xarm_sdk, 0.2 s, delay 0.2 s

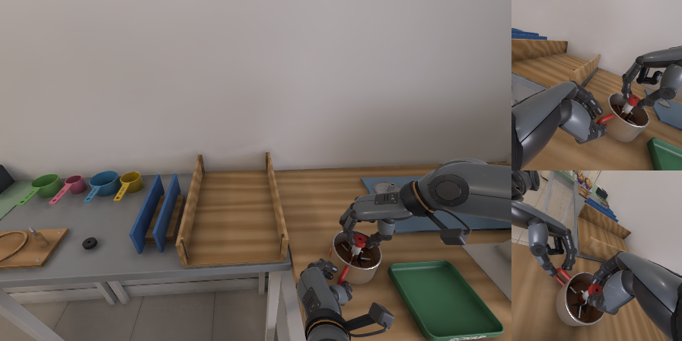R 490 -186 92, 2 0 -100, 39 92 0, 17, tips 16 30 123, 25 63 125, 6 65 124, -14 42 56. L 420 -133 47, 54 -61 -57, -75 -66 0, 18, tips 17 -29 123, 25 -64 125, 6 -64 124, -13 -40 66. Base. Camera 137 9 518, 81 8 -59, 10 -99 0
right.set_servo_cartesian([489.7, -186.4, 92.2, 179.9, 0.9, 157.3])
right.set_gripper_position(148)
right.move_thumb(16.3, 30.3, 123.1)
right.move_index(24.9, 62.7, 124.5)
right.move_middle(5.6, 64.5, 124.3)
right.move_ring(-13.5, 42.3, 56.3)
left.set_servo_cartesian([419.8, -132.9, 46.8, 180.0, -55.0, -48.3])
left.set_gripper_position(160)
left.move_thumb(16.9, -29.4, 123.3)
left.move_index(25.1, -64.1, 124.6)
left.move_middle(5.6, -63.8, 124.5)
left.move_ring(-13.1, -40.4, 66.5)
base.move(0.0, 0.0, 0.0)

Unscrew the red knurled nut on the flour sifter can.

right.set_servo_cartesian([488.2, -187.4, 92.1, 180.4, 0.6, 183.7])
right.set_gripper_position(18)
right.move_thumb(21.7, 67.1, 105.2)
right.move_index(22.9, 42.0, 115.8)
right.move_middle(5.6, 45.6, 115.2)
right.move_ring(-13.4, 42.4, 56.2)
left.set_servo_cartesian([419.9, -132.9, 46.7, 180.0, -55.0, -48.3])
left.move_thumb(16.8, -28.9, 123.2)
left.move_index(24.8, -63.9, 124.5)
left.move_middle(5.6, -64.0, 124.5)
left.move_ring(-13.2, -40.4, 66.9)
